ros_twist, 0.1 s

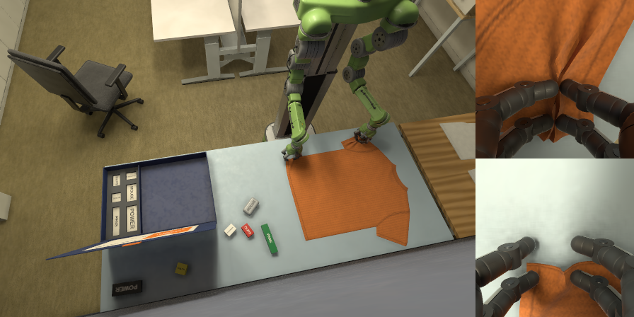R 357 -236 15, 0 0 -100, 0 100 0, 32, tips 18 -25 146, 18 23 146, -18 23 145, -18 -24 145. L 313 244 15, 0 0 -100, -85 -53 0, 0, tips 18 11 143, 18 -5 140, -18 -8 142, -18 9 142. Base. Camera 969 -717 1459, -41 10 -91, 18 98 2

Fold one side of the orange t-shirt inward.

right_twist: {linear: {x: -0.001, y: 0.007, z: 0.000}, angular: {x: 0.00, y: 0.00, z: 0.00}}
right_gripper: {position: 0.023}
right_thumb: {thumb_x: 0.000, thumb_y: -0.057, thumb_z: 0.030}
right_index: {index_x: 0.000, index_y: 0.110, index_z: 0.040}
right_middle: {middle_x: 0.000, middle_y: 0.104, middle_z: 0.041}
right_ring: {ring_x: 0.000, ring_y: -0.095, ring_z: 0.042}
left_twist: {linear: {x: 0.014, y: 0.011, z: 0.006}, angular: {x: 0.00, y: 0.00, z: 0.00}}
left_gripper: {position: 0.013}
left_thumb: {thumb_x: 0.000, thumb_y: 0.049, thumb_z: 0.022}
left_index: {index_x: 0.000, index_y: -0.074, index_z: 0.023}
left_middle: {middle_x: 0.000, middle_y: -0.071, middle_z: 0.031}
left_ring: {ring_x: 0.000, ring_y: 0.073, ring_z: 0.031}
cmd_vel: {linear: {x: 0.000, y: 0.000}, angular: {z: 0.00}}
